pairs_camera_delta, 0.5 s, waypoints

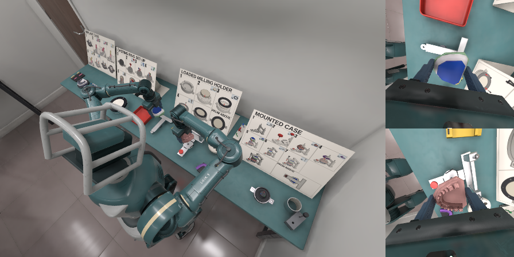R -41 42 954, 11 54 83, 64 -68 36, 71. L -225 -107 1076, 12 54 84, 57 -72 38, 71. Base. Camera 947, -11 -54 -83

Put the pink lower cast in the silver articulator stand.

R: position x=-1 y=+20 z=+38 rotation rx=-0.1 ry=-2.3 rz=-3.9 grip=-14 | L: position x=+0 y=+0 z=-1 rotation rx=+0.0 ry=-0.1 rz=-0.1 grip=-14 | base forward=+0 left=+0 turn_left=+0.0
